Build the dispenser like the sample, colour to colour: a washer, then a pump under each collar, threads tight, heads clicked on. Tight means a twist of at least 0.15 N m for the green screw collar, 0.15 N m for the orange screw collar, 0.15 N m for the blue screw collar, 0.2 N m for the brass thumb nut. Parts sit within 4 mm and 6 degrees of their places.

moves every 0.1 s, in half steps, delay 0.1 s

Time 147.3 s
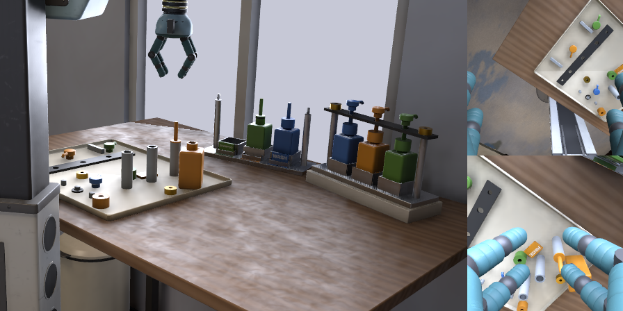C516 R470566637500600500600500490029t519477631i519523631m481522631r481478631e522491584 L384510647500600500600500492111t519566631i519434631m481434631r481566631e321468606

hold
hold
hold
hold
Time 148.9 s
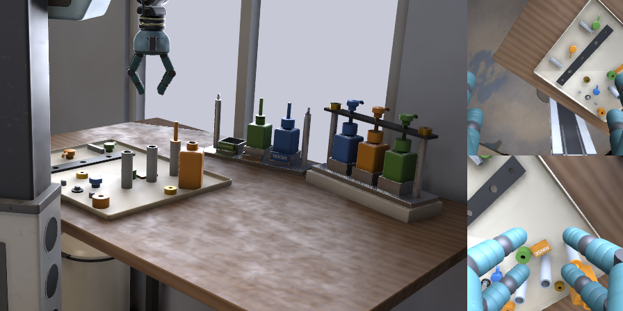C516 R454579628501600500597499526029t519477631i519523631m481522631r481478631e515497592 L383510648500600500600500492111t519566631i519434631m481434631r481566631e320468606

R448606395500424502500
R463606391500426502500e478544509
R479604391500434502500e483542503
R499586407500450502500
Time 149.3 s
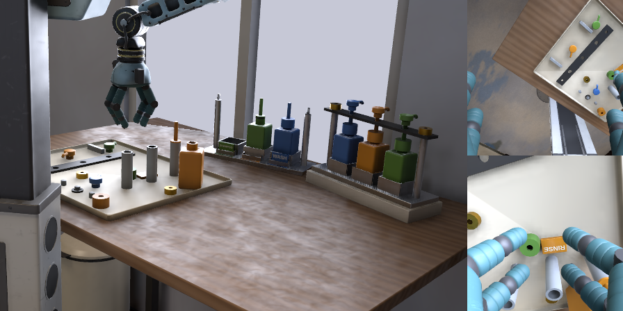C516 R447596612501600500578499562029t519477631i519523631m481522631r481478631e511504593 L383510648500600500600500492111t519566631i519434631m481434631r481566631e320468606

R513566429500466502500
R517540456
hold
hold
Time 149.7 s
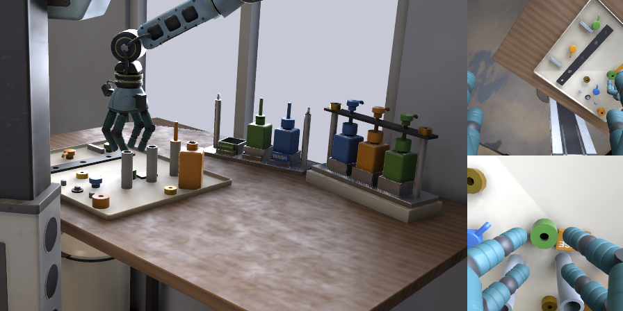C516 R449604603500600500568500573029t519477631i519523631m481522631r481478631e512508592 L383510648500600500600500492111t519566631i519434631m481434631r481566631e320468606

hold
hold
hold
hold
hold
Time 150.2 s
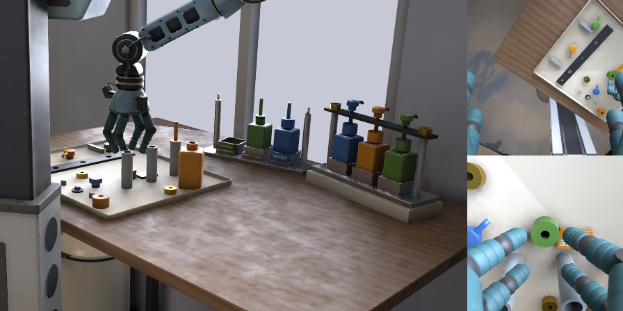C516 R449604603500600500568500573029t519477631i519523631m481522631r481478631e512508592 L383510648500600500600500492111t519566631i519434631m481434631r481566631e320468606

R500500500
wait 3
R500522498
R501542496
R501558496
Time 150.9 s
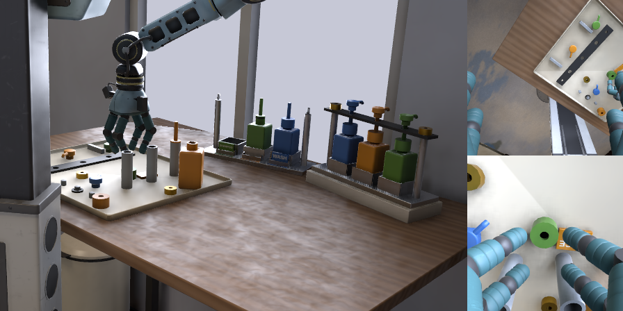C516 R449608603500600500568500573029t519477631i519523631m481522631r481478631e511509592 L383510648500600500600500492111t519566631i519434631m481434631r481566631e320468606

R501560496
R500552498
R501540496
R501524496
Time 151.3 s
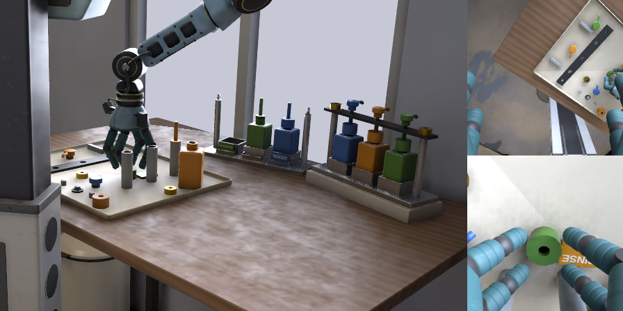C516 R449615603500600499568500573029t519477631i519523631m481522631r481478631e509514592 L383510648500600500600500492111t519566631i519434631m481434631r481566631e320468606

hold
hold
hold
hold
R498502498t500512500i500488500m500488500r500512500
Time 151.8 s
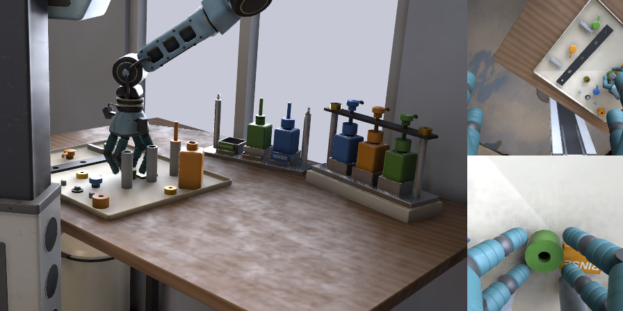C516 R449616603500600500568500573029t519477631i519523631m481522631r481478631e509515592 L383510648500600500600500492111t519566631i519434631m481434631r481566631e320468606

hold
Rt500503499i500495499m500496499r500504499
R498502498t500508496i500486494m500486494r500513494
Rt500516491i500476487m500476487r500523487
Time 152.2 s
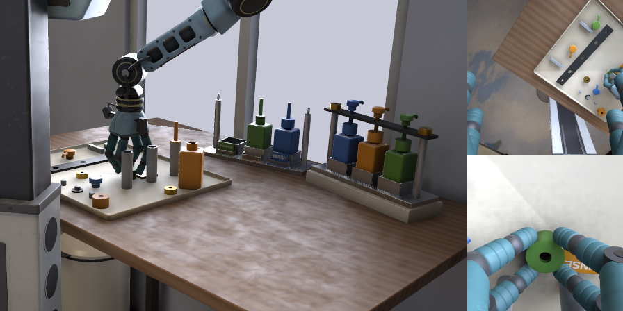C516 R449616603500600500568500573011t519486631i519513631m481514630r481486630e508515592 L383510648500600500600500492111t519566631i519434631m481434631r481566631e320468606

Rt500520490i500471483m500471483r500529483
R501492508m500474485
R504474527500498500500t499516493i500474485m500475486r500526486
R520452554500494500500i500476486
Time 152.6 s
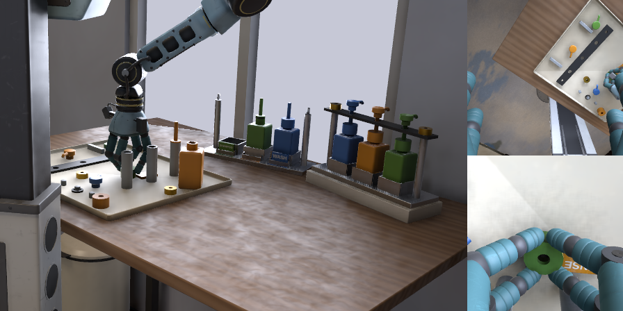C516 R449615604500600500568500573000t520492628i519509629m481510629r481489629e509514592 L383510648500600500600500492111t519566631i519434631m481434631r481566631e320468606

R544434580500490500500
R572426596500486500500r500527485
R593424602500484500500
R606424600500482500500
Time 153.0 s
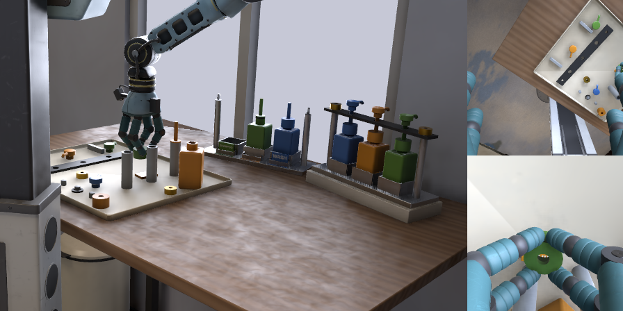C516 R458604618500600500563500578000t520492628i519509629m481510629r481488630e514505591 L383510648500600500600500492111t519566631i519434631m481434631r481566631e320468606

R614426597500482500500
R619428594502482498500
R621430590502482498500
R624432586500482498500e521464481
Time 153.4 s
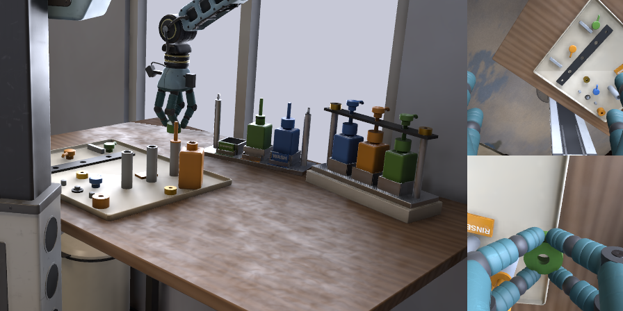C516 R477593633500600500555500583000t520492628i519509629m481510629r481488630e521498585 L384510648500600500600500492111t519566631i519434631m481434631r481566631e320468606

R626432585500482500500
R631434581500482500500
R634436578500482500500
R637440570500482498500
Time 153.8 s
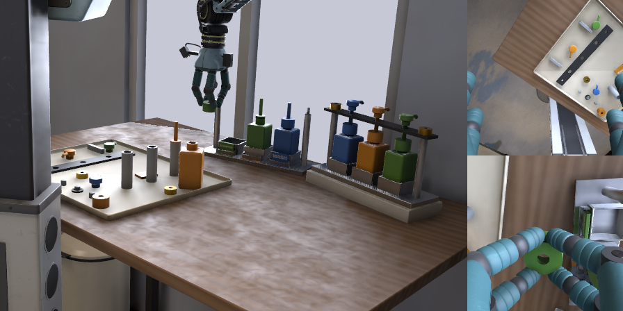C516 R497582647499600500547501588000t520492628i519509629m481510629r481488630e524494583 L384510648500600500600500492111t519566631i519434631m481434631r481566631e320468606

R640444563500482498500
R631458545500484498500
R612476522502486498500
R581490503
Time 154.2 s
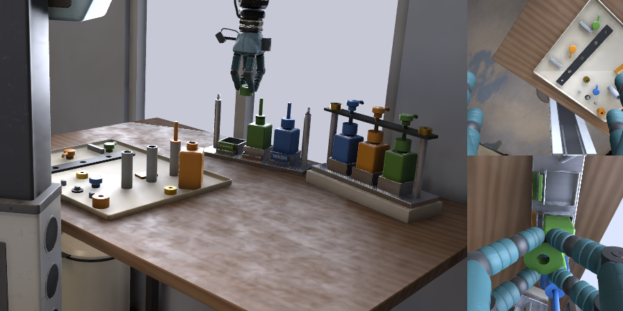C516 R518574656499600499539501592000t520492628i519509629m481510629r481488630e523494583 L384510648500600500600500492111t519566631i519434631m481434631r481566631e320468606

R547498495
R519500495500498498500
hold
hold
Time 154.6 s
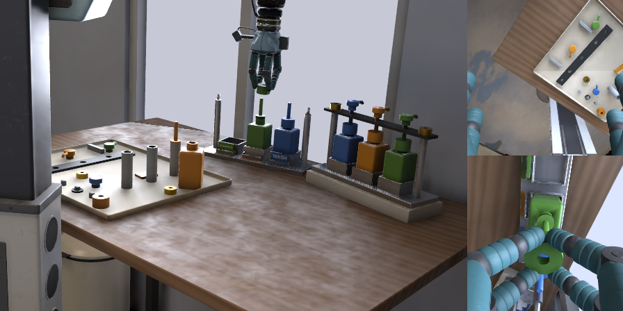C516 R524574655500600500537500593000t520492628i519509629m481510629r481488630e524494582 L384510648500600500600500492111t519566631i519434631m481434631r481566631e320468606

hold
hold
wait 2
R497500495
hold
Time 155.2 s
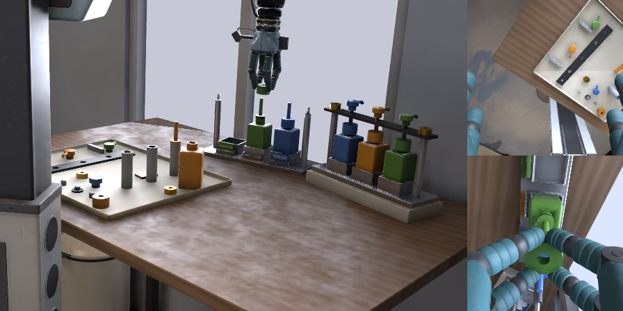C516 R524574655500600500537500593000t520492628i519509629m481510629r481488630e524494583 L384510648500600500600500492111t519566631i519434631m481434631r481566631e320468606

hold
hold
R498520500499500496500
R498538502497500493500
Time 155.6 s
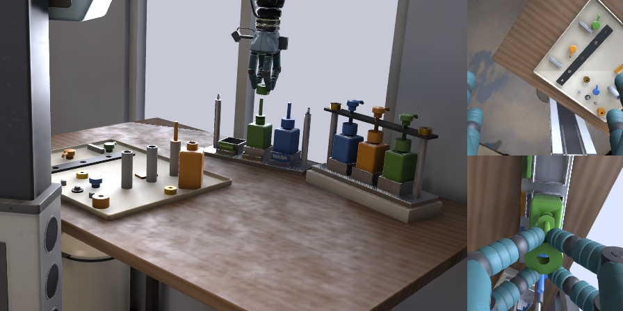C516 R524574655500600500537500593000t520492628i519509629m481510629r481488630e524494583 L384510648500600500600500492111t519566631i519434631m481434631r481566631e320468606

R498554502497500493500
R498556502
R498542500
hold
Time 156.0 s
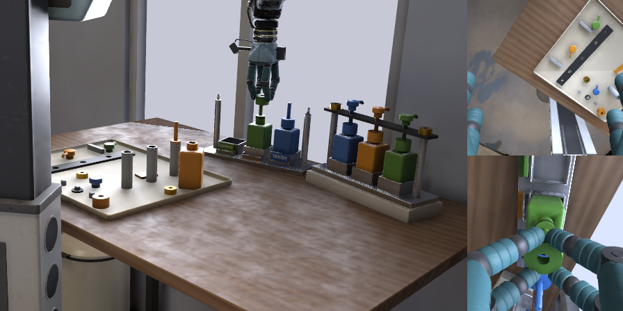C516 R524582656503600498537501593000t520492628i519508629m481510629r481488630e521498586 L384510648500600500600500492111t519566631i519434631m481434631r481566631e320468606

hold
hold
R500502498
hold
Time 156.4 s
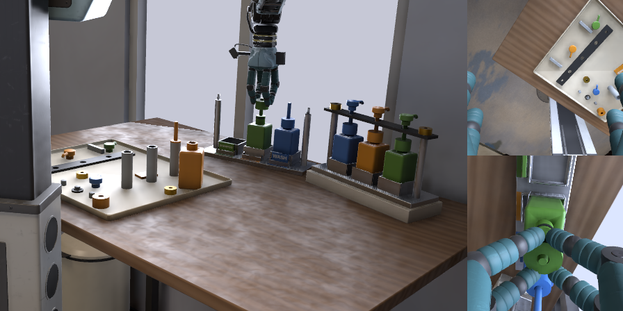C516 R524584656503600498537500593000t520492628i519509629m481510629r481488630e521499586 L384510648500600500600500492111t519566631i519434631m481434631r481566631e320468606

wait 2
R496514497
R494526497
R494534497
R496532497
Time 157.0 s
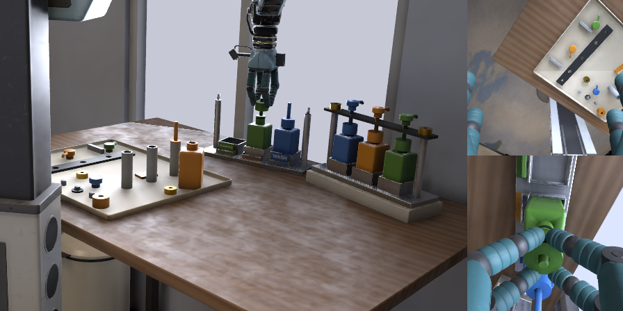C516 R524586656503600498537501593000t520492628i519509629m481510629r481488630e520500587 L384510648500600500600500492111t519566631i519434631m481434631r481566631e320468606

R496526497
R498524498
R498516498
hold
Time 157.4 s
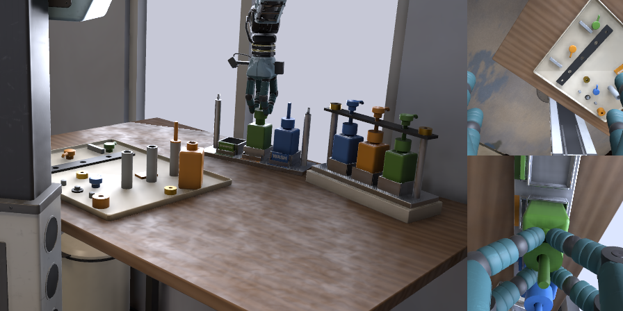C516 R524591656503600498537501593000t520492628i519509629m481510629r481488630e518503588 L384510648500600500600500492111t519566631i519434631m481434631r481566631e320468606

hold
hold
R498502498502546498500e495496505
R498502498504594499500
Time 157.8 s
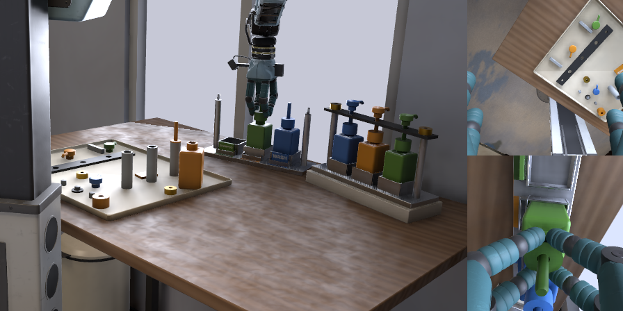C516 R524591656503600498537501593000t520492628i519509629m481510629r481488630e518503588 L384510648500600500600500492111t519566631i519434631m481434631r481566631e320468606

R498502498506634501500
R498502498506648501500
R498502498506652501500
R498502498504654501500e498494502
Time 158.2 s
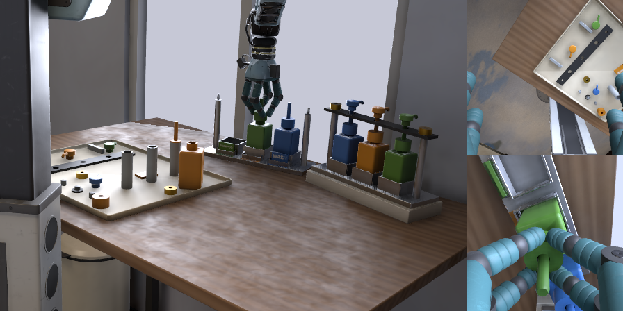C516 R524591656502600499587499549000t520493628i519509629m481510629r481489629e518502588 L384510648500600500600500492111t519566631i519434631m481434631r481566631e320468606

R498502498504656501500
R500502498504656503500
R498502500504656501500
R500502498502654500500
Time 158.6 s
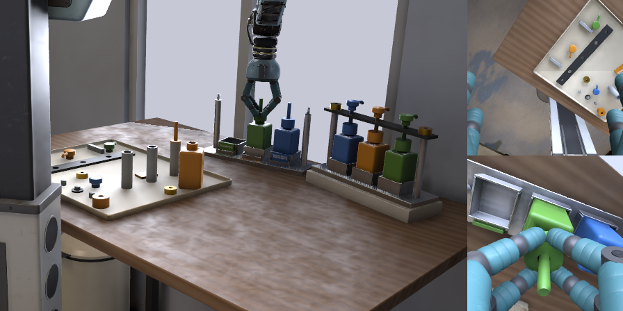C516 R524591656500600500590500457000t520493628i519509629m481510629r481489629e519501588 L384510648500600500600500492111t519566631i519434631m481434631r481566631e320468606

R498502498500654500500e493492507
R498502498500654500500
R498502498500656498500
R498502498500656498500
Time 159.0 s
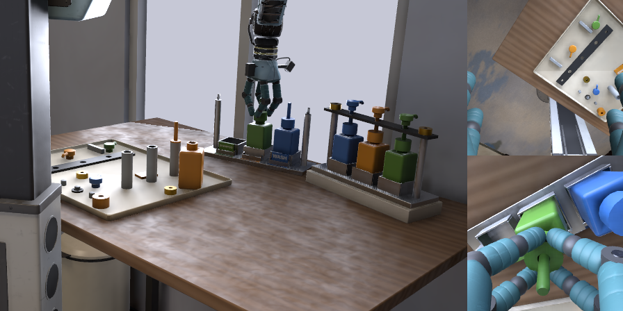C516 R524591656499600500538500408000t520493628i519509629m481510629r481489629e518500588 L384510648500600500600500492111t519566631i519434631m481434631r481566631e320468606

R498502498500656498500
R500502498500654500500
R500502498500654500500
R500502498500654500500
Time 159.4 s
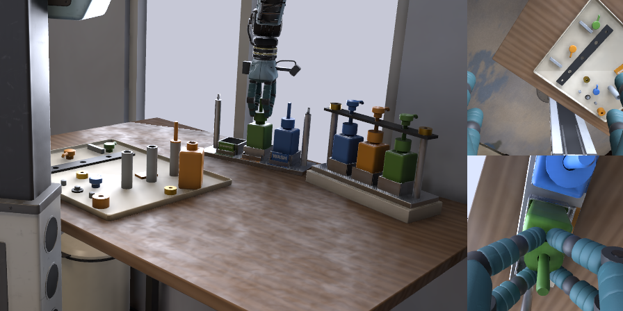C516 R524591656500600500456500410000t520493628i519509629m481510629r481489629e518500588 L384510648500600500600500492111t519566631i519434631m481434631r481566631e320468606

R498502498500656500500
R498502498500656500500
R498502498500656500500
R498502498500654500500e497508504
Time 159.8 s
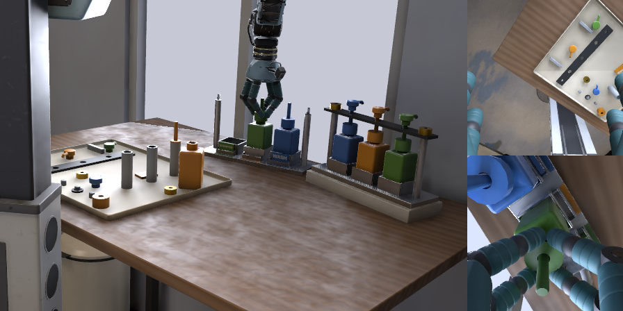C516 R524591656500600501404500474000t520493628i519509629m481510629r481489629e518499589 L384510648500600500600500492111t519566631i519434631m481434631r481566631e320468606

R498502498500654502500
R498502498500648502500
R498502498500608502500
R498502498500562500500
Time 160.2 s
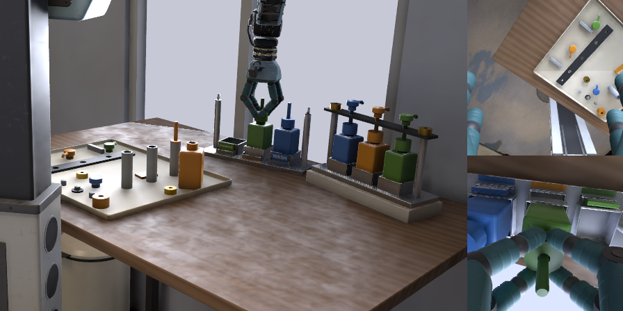C516 R524592656500600500415500553000t520493628i519509629m481510629r481489629e518500589 L384510648500600500600500492111t519566631i519434631m481434631r481566631e320468606

hold
R498502498500508500500
hold
hold
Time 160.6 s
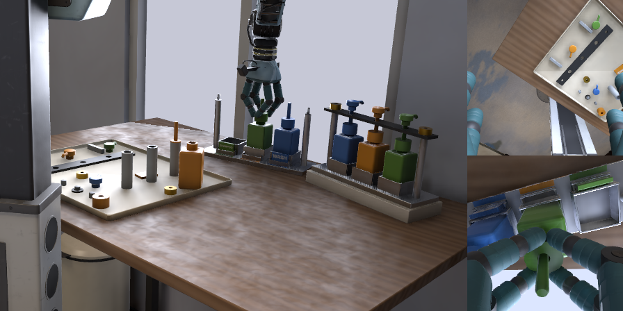C516 R524592656501600500426500567000t520493628i519509629m481510629r481489629e518499589 L384510648500600500600500492111t519566631i519434631m481434631r481566631e320468606

hold
Rt499510495i500479488m500478488r500523487
Rt499500499i500492495m500490495r500510495
Rt499489503i500507501m500506501r500495501
Rt499486503i500513502m500512502r500489502
Rt499485503i500514503m500513502r500489502
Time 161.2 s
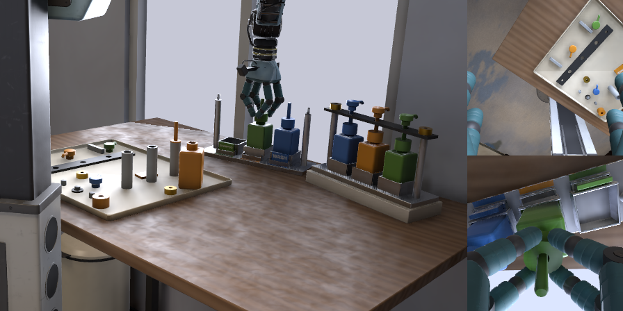C516 R524592656501600500426500567011t520486630i519514629m481514630r481485630e518499589 L383510648500600500600500492111t519566631i519434631m481434631r481566631e320468606

Rt498488502i500512502r500489502
Ri500504501m500503501r500493501
Rt499500500r500499500
R499498496500474500500t500503500i500499500m500499500
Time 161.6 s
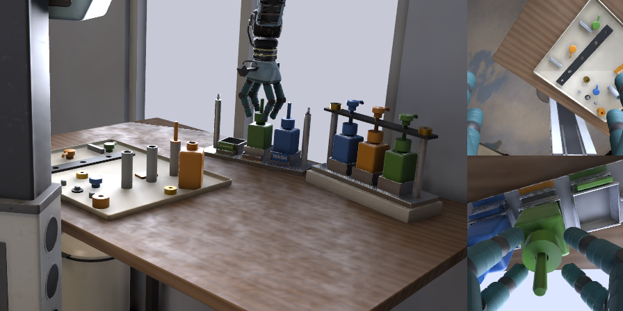C516 R524592656500600500426500567032t518475632i519523631m481523631r481476631e518500589 L384510648500600500600500492111t519566631i519434631m481434631r481566631e320468606

R499496496500430500500r500502500
R498496498500386500500
R498498498500360500500
R498500498500350500500
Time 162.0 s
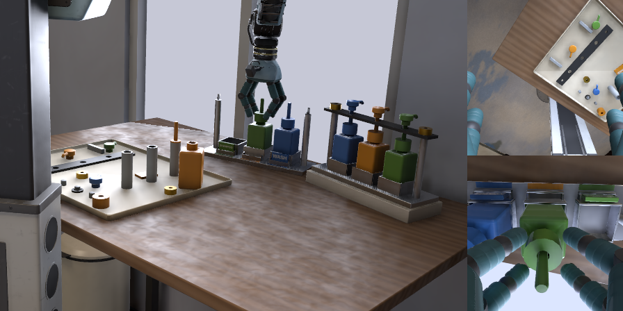C516 R524591656500600500403500526028t519478632i519523631m481522631r481477631e518500588 L384510648500600500600500492111t519566631i519434631m481434631r481566631e320468606

R498502498500346500500
R498500498500346500500
R498500498500346500500
R496500497500346500500
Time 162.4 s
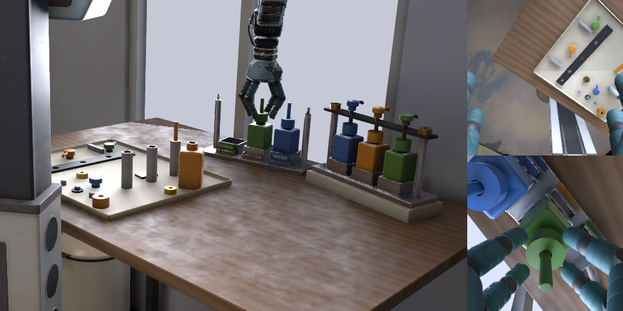C516 R524591656500600500416500445028t519478632i519523631m481522631r481478631e519501588 L384510648500600500600500492111t519566631i519434631m481434631r481566631e320468606

R499502496500346500500e498502500
R498500498500344500500
R498500498500344500500
R498500498502344500500
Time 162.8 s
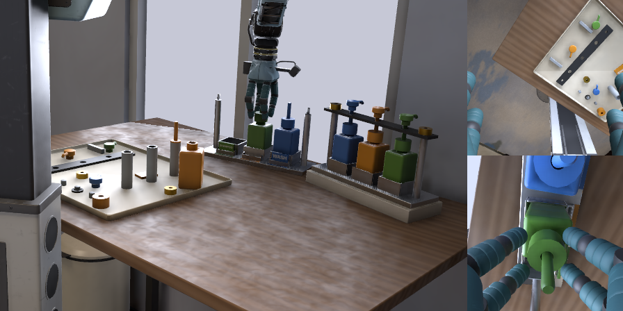C516 R524591656500600500486500401028t519478632i519523631m481522631r481478631e519502587 L384510648500600500600500492111t519566631i519434631m481434631r481566631e320468606

R498500498502346500500
R498500498502346500500
R498500498500346498500
R498500498500346500500
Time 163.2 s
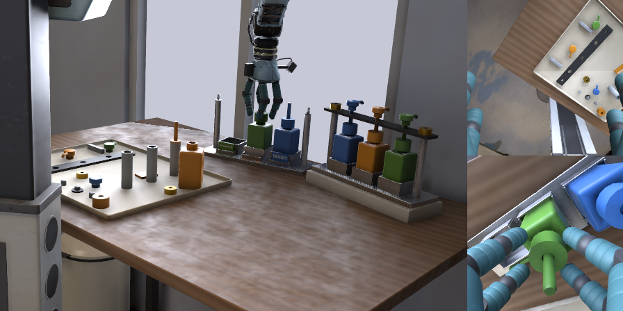C516 R524591656500600500564500424028t519478632i519523631m481522631r481478631e519503587 L384510648500600500600500492111t519566631i519434631m481434631r481566631e320468606

R498500498500346500500e495500503
R498500498500346500500
R498500498500344500500
R498500498500344500500
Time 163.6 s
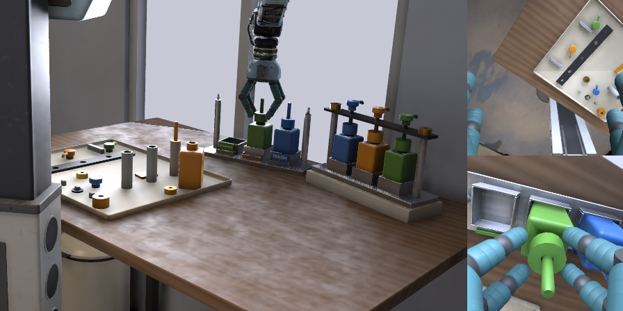C516 R524591656500600500600500497028t519478632i519523631m481522631r481478631e519503587 L384510648500600500600500492111t519566631i519434631m481434631r481566631e320468606

R499500496500344500500
R499502496500346500500
R498502498500346500500
R498500498500372500500
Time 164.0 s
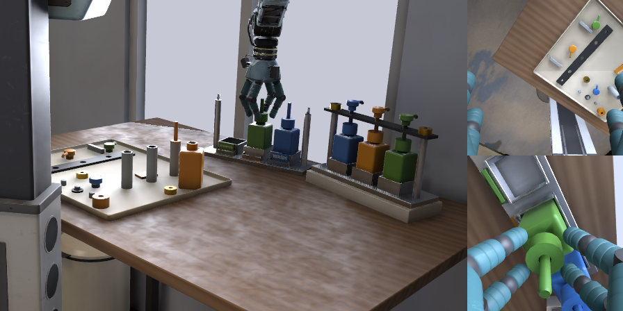C516 R524592656500600500568500573028t519478632i519523631m481522631r481478631e519504586 L384510648500600500600500492111t519566631i519434631m481434631r481566631e320468606

R498500498500416500500
R498500498500458500500
hold
hold
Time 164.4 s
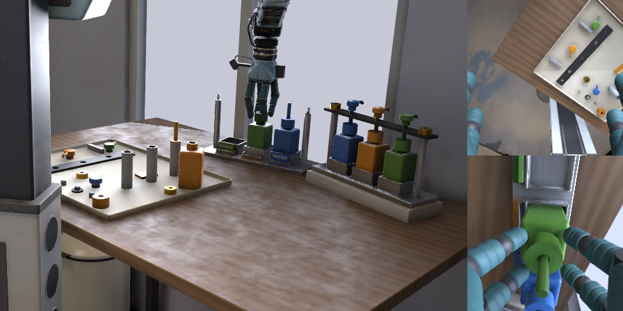C516 R524591656500600500537500593028t519478632i519523631m481522631r481478631e519504586 L384510648500600500600500492111t519566631i519434631m481434631r481566631e320468606

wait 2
Rt500506500i500494500m500495500r500506500
hold
Rt500506500i500494500m500495500r500506500
Rt500506500i500494500m500495500r500506500
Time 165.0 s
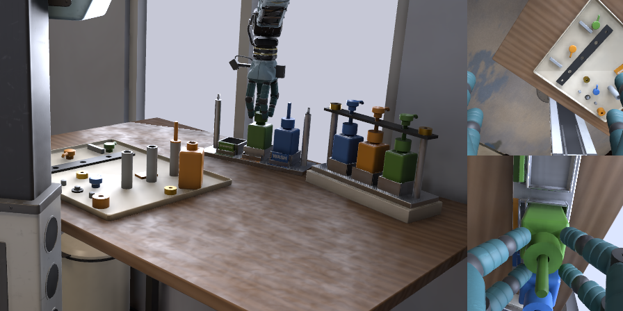C516 R524592656500600500537500593019t519483632i519518631m481518631r481482631e519504586 L384510648500600500600500492111t519566631i519434631m481434631r481566631e320468606

Rt500506500i500494500m500495500r500506500
Rt500505500i500494500m500494500r500501500
Rt500505498i500494497m500493497r500507497
Rt500511494i500483492m500482492r500519491
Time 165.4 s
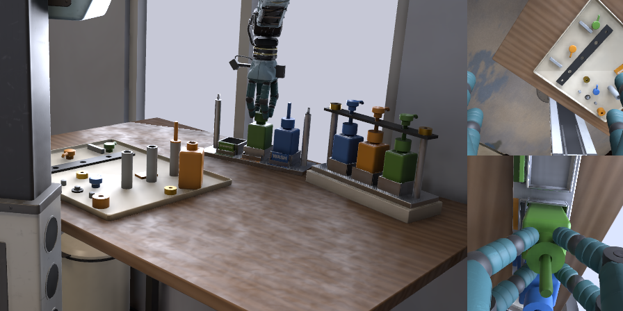C516 R524591656500600500537500593009t519488632i519513632m481515632r481485632e519504586 L384510648500600500600500492111t519566631i519434631m481434631r481566631e320468606

R498500498500508500500t500515492i500479489m500478489r500524488
R499502496500548500500m500478489
R499502496500592500500e495494505
R497502495502630500500t499509495
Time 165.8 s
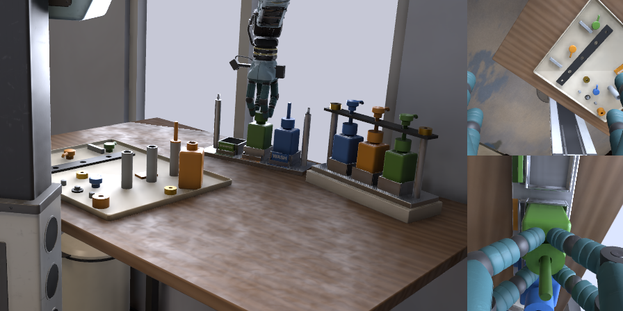C516 R524592656500600500547500588000t519493629i519509630m481513631r481487631e519504586 L384510648500600500600500492111t519566631i519434631m481434631r481566631e320468606

R496500497502646500500t499510495i500481490m500478489r500524488
R496500497502652500500t499512494i500478488m500475487r500526486
R498500498500654500500t499514493i500476485m500472484r500529483
R498500498500656500500t499514492i500475484m500471483r500530482
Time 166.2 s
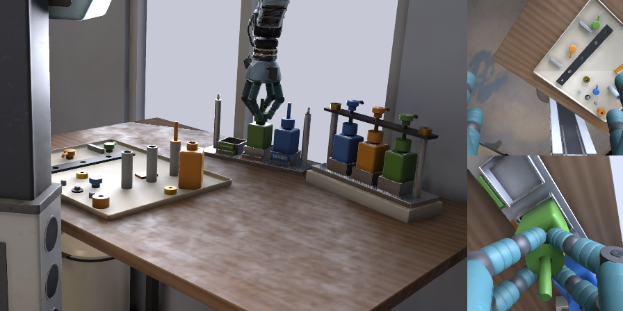C516 R524592656500600500596500530000t519494629i519508629m481513630r481487631e519504586 L384510648500600500600500492111t519566631i519434631m481434631r481566631e320468606

R498500498500656500500i500476485
R498500498500656500500e495494505
R498500498502654500500
R498500498502654498500
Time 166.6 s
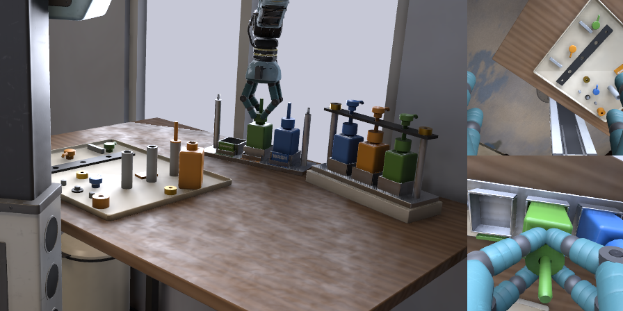C516 R524592655500600500585500448000t520498626i519506628m481512630r481486631e519503587 L384510648500600500600500492111t519566631i519434631m481434631r481566631e320468606

R498500498500654498500
R498500498500656500500t499509496
R500500498500656500500
R500502498500656500500e493492509
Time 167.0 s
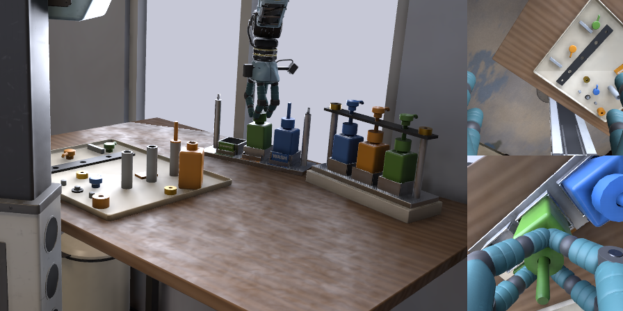C516 R524592656500600500518500402000t520498626i519506628m481512630r481486631e519503587 L384510648500600500600500492111t519566631i519434631m481434631r481566631e320468606

R500502498500654498500
R498500498500654498500
R498500498500654498500
R499500496500656500500
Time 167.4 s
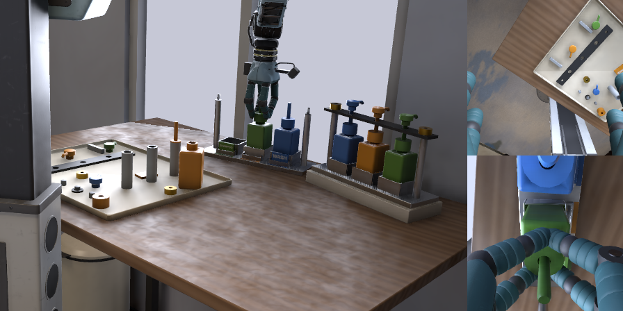C516 R524592656500600500438500421000t520498626i519506629m481512630r481486631e518501588 L384510648500600500600500492111t519566631i519434631m481434631r481566631e320468606

R499500496500656500500
R499500496500656500500
R498500498500654500500
R498500498500654500500
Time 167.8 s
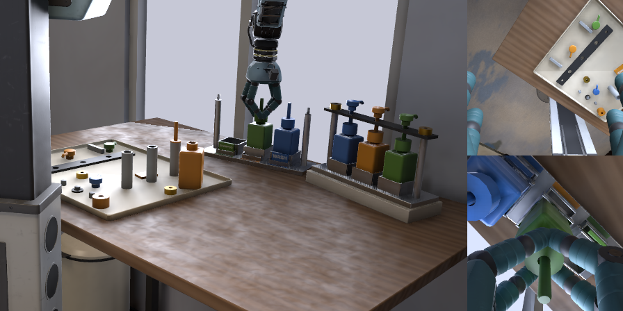C516 R524592656500600501400500495000t520499626i519506629m481512630r481486631e518501588 L384510648500600500600500492111t519566631i519434631m481434631r481566631e320468606

R498500498500648500500
R496500497500608500500
R496500497500562502500
hold
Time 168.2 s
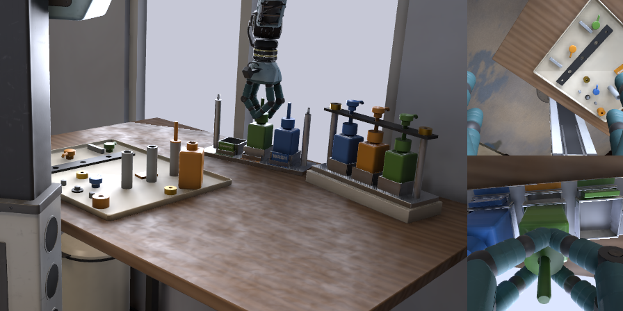C516 R524592656501600500422500563000t520499626i519507629m481512630r481486631e518500588 L384510648500600500600500492111t519566631i519434631m481434631r481566631e320468606

Rt498504498i500484491m500480490r500523489
R499500496500502500500t498503498i500485491r500522489
hold
Ri500485492m500480490
